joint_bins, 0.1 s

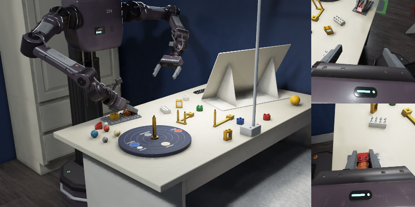R joints 66 55 -94 82 -32 36 -141, 523 -148 29, 9 82 -57, 100 -10 1, 30. L joints 26 83 -51 121 -31 21 -132, 408 166 112, 21 -79 -57, -97 -26 0, 110. Torso joints 678. Base. Camera 1842 -1196 604, -71 64 -31, 68 74 -3

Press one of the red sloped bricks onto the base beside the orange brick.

128 128 128 128 128 128 128 1 128 128 128 128 128 128 128 255 128 128 128 128
